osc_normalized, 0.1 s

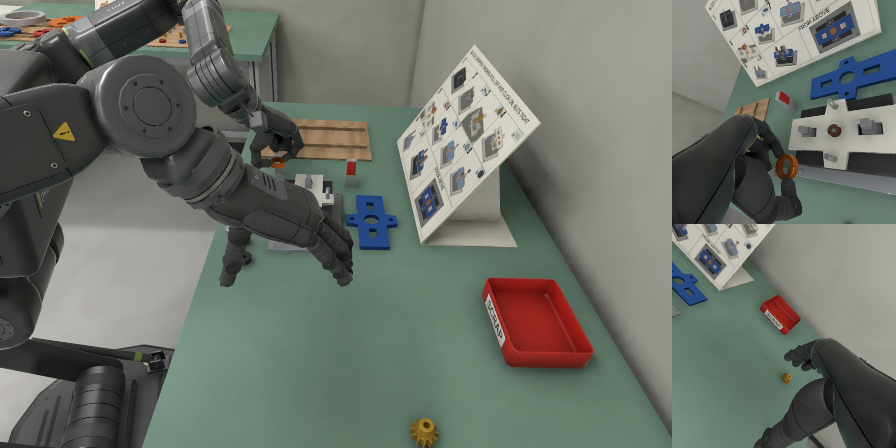R 419 -347 225, 0 0 -100, 100 0 0, 96, tips 15 -12 123, 21 106 124, 4 106 125, -13 107 122, -28 104 102. L 466 69 107, -5 13 -99, -93 -37 0, 15, tips 17 -24 107, 18 -64 107, 6 -44 67, -10 -41 60, -21 -41 54. Base. Camera 378 -688 557, 22 76 -62, 97 -24 4

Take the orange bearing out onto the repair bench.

[0.000, 0.000, 0.000, 0.000, 0.000, 0.000, -1.00, 0.000, 0.000, 0.000, 0.000, 0.000, 0.000, 0.000, 0.000, 0.000, 0.000, 0.000, 0.000, 0.000, 0.000, 0.000, -0.079, 0.078, -0.065, 0.000, 0.000, 0.000, 1.00, -0.005, -0.011, -0.001, 0.000, 0.000, 0.000, 0.000, -0.006, -0.009, 0.000, 0.000, 0.000, -0.002, 0.000, -0.009, 0.000, 0.000, 0.000]
